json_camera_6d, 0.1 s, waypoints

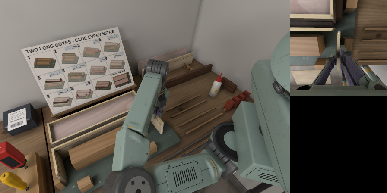R 48 81 725, 2 69 72, 87 -37 33, 6. Base. Camera 693, -1 -70 -71
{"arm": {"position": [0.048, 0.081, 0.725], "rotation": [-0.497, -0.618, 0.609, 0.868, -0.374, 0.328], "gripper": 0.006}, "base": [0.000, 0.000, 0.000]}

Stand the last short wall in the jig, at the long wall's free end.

{"arm": {"position": [0.049, 0.086, 0.736], "rotation": [-0.496, -0.616, 0.612, 0.868, -0.371, 0.330], "gripper": 0.000}, "base": [0.000, 0.000, 0.000]}
